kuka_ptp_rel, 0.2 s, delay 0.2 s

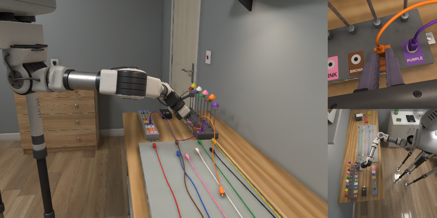R joints 8 91 -105 97 -137 64 85, 787 393 52, 65 26 -71, 37 -93 0, 11. Torso joints 642. Base. Camera 837 -734 442, -17 95 -28, 98 19 3

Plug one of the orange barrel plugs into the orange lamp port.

PTP_REL {A1 -0.12, A2 0.66, A3 -0.55, A4 0.08, A5 0.35, A6 -0.42, A7 0.53}
GRIP(23.8)
